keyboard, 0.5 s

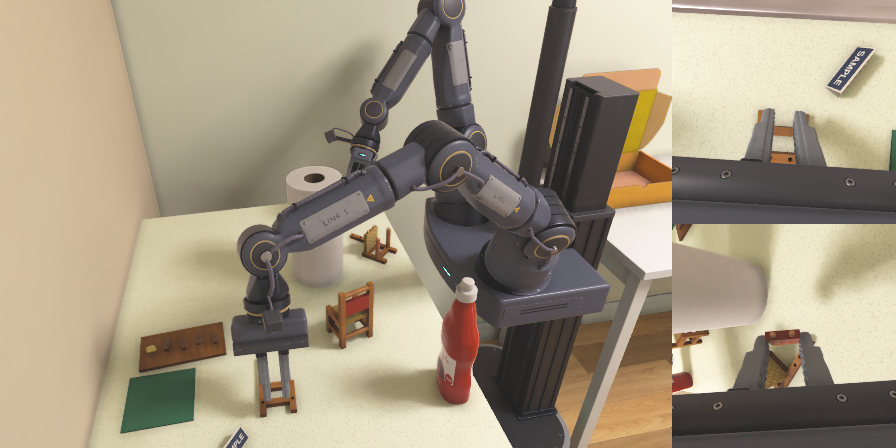R 17 601 1056, -31 74 -59, -4 61 79, 28. L -103 638 538, 6 93 -37, -99 0 -15, 18. Base. Camera 686, -1 53 85, 100 2 0

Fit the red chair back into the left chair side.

R> d15 r2 s11 i9 q15 j11 x28
